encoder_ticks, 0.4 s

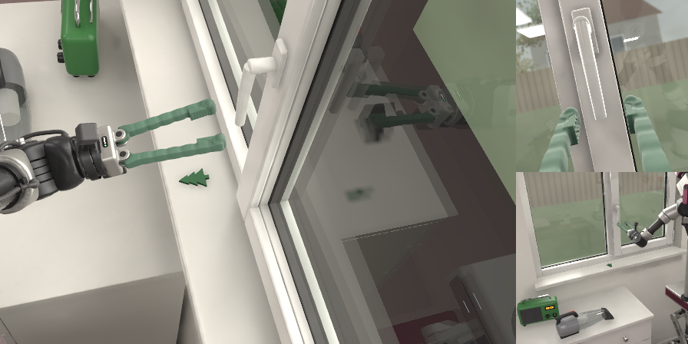R joints -65 12 -3 121 -118 80 -41, 475 351 528, 98 0 21, 0 -100 0, 46. Torso joints 261. Camera 297 -119 1174, 29 49 -83, 95 -28 16
1304,2186,2019,3428,708,2958,1586,46,261

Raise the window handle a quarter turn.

1306,2181,2018,3424,707,2952,1578,46,261
